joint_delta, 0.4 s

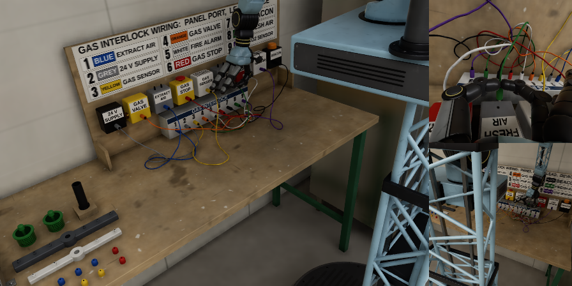R joints 29 67 14 90 -6 25 -108, 736 -184 144, 5 17 -98, -2 99 17, 0, tips 0 -13 157, 30 126 155, 0 9 160, -30 125 157. Torso joints 831. Base. Camera -261 834 757, 65 -55 -53, -69 -72 -9

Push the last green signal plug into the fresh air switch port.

R490518501455499525505500t500505497i500500500m500492495r500503497 B500500500
